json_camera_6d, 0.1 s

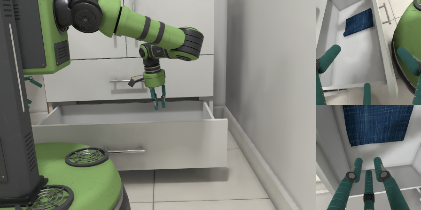R 4 1 1304, 16 91 38, -49 -26 83, 25. L -467 -22 1207, 83 48 29, 18 25 -95, 102. Camera 668, -4 -96 -27
{"right": {"position": [0.004, 0.001, 1.304], "rotation": [-0.860, 0.312, -0.404, -0.486, -0.260, 0.834], "gripper": 0.025}, "left": {"position": [-0.467, -0.022, 1.207], "rotation": [0.527, -0.842, -0.119, 0.185, 0.250, -0.950], "gripper": 0.102}}

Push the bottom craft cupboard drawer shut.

{"right": {"position": [0.037, 0.005, 1.246], "rotation": [-0.859, 0.318, -0.402, -0.498, -0.333, 0.801], "gripper": 0.021}, "left": {"position": [-0.467, -0.022, 1.207], "rotation": [0.527, -0.841, -0.119, 0.185, 0.250, -0.950], "gripper": 0.102}}
